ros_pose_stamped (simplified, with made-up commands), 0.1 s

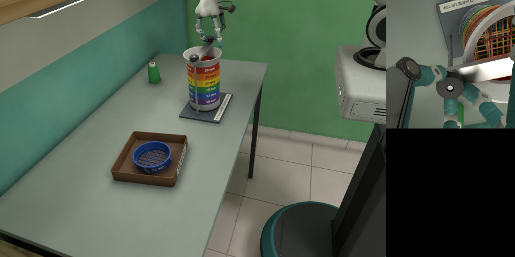R 628 -197 275, 0 0 -100, 94 34 0, 26, tips 0 -21 145, 100 -32 140, 12 16 146, -13 17 146, -99 -33 140. Camera 317 868 671, 29 -74 -61, -95 -32 -6
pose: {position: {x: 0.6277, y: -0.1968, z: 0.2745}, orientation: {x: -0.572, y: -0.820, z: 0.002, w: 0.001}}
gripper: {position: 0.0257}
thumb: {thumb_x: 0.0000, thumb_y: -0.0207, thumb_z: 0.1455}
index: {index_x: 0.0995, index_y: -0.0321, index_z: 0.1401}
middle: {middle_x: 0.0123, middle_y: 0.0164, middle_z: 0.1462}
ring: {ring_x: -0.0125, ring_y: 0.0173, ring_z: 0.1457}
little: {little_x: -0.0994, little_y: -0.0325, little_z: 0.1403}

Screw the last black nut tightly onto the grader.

pose: {position: {x: 0.6273, y: -0.1977, z: 0.2756}, orientation: {x: -0.745, y: -0.667, z: 0.002, w: -0.003}}
gripper: {position: 0.0110}
thumb: {thumb_x: 0.0000, thumb_y: -0.0133, thumb_z: 0.1416}
index: {index_x: 0.0962, index_y: -0.0316, index_z: 0.1420}
middle: {middle_x: 0.0069, middle_y: 0.0094, middle_z: 0.1421}
ring: {ring_x: -0.0084, ring_y: 0.0111, ring_z: 0.1426}
little: {little_x: -0.0996, little_y: -0.0328, little_z: 0.1405}
